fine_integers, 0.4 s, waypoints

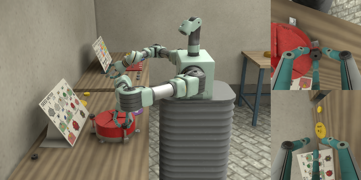R 557 -354 235, 79 -21 -58, -35 61 -71, 38, tips 0 -27 147, 23 14 146, -23 13 146. L 404 156 117, 0 0 -100, -72 69 0, 41, tips 0 29 146, 25 -14 147, -24 -14 147. Base. Camera 255 1487 844, 6 -93 -37, -100 -5 -3
55657,-35450,23526,-8702,21099,-7226,3768,0,-2720,14682,2300,1382,14630,-2289,1335,14648,40379,15632,11686,-12344,28873,31,4102,0,2871,14613,2452,-1440,14667,-2446,-1441,14690,0,0,0

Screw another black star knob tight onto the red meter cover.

55647,-35461,23504,-8704,21096,-7233,3748,0,-2678,14602,2304,1396,14625,-2291,1332,14628,40434,15658,11672,-24635,19502,64,3582,0,2571,14713,2052,-1240,14667,-2046,-1141,14690,-1,-13,-2
